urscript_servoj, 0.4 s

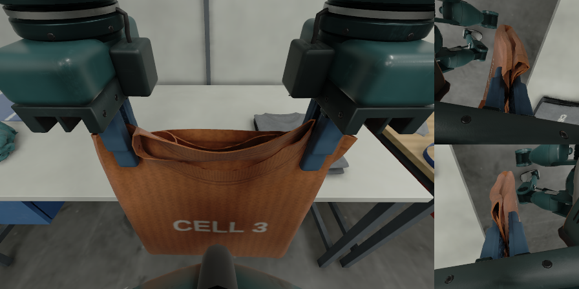R joints 125 36 -79 122 132 -100 2, 262 -101 1186, 0 0 -100, -100 -1 0, 7. L joints 125 35 -78 122 130 -101 4, 266 100 1186, 3 2 -100, 100 1 3, 7. Torso joints 401. Base. Head 0 42. Camera 112 1 1336, 74 0 -67, 0 -100 0
servoj([2.1823, 0.6289, -1.3720, 2.1336, 2.2990, -1.7431, 0.0372]) # right
rq_move(238) # right
servoj([2.1829, 0.6074, -1.3691, 2.1259, 2.2735, -1.7553, 0.0706]) # left
rq_move(238) # left
set_torso([0.401])
set_base([0.000, 0.000, 0.0000])
set_head([0.0016, 0.7341])

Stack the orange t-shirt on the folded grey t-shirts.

servoj([2.1804, 0.6301, -1.3727, 2.1314, 2.3001, -1.7450, 0.0342]) # right
rq_move(244) # right
servoj([2.1818, 0.6053, -1.3705, 2.1222, 2.2745, -1.7574, 0.0689]) # left
rq_move(244) # left
set_base([0.048, -0.055, 0.0013])
set_head([0.0015, 0.7355])
